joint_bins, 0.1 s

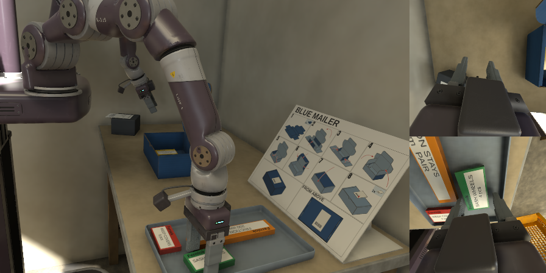R joints 54 64 13 75 0 30 -61, 333 -564 830, -1 1 -100, 12 -99 -1, 67. L joints 15 14 45 115 1 -23 -32, 420 282 949, 48 13 -87, -22 -94 -26, 46. Torso joints 776. Base. Camera 119 -1038 1235, 37 88 -29, 93 -37 8

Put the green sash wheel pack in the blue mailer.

128 130 128 126 128 128 128 182 128 128 128 128 128 128 128 124 128 128 128 128
